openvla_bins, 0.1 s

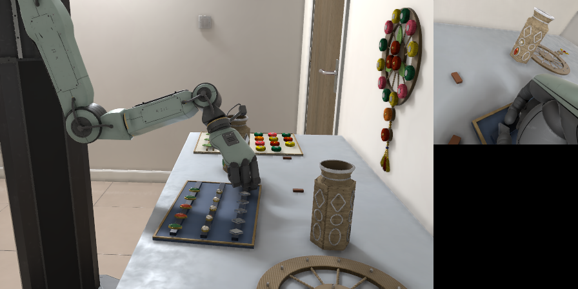R 77 114 1077, 15 92 36, 42 27 -86, 6, tips 22 38 129, 24 75 131, 8 52 89, -13 48 80. Camera 431, 1 -96 -29

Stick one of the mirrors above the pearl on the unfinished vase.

128 128 128 128 128 128 13 128 129 128 128 128 128 128 128 128 128 128 128
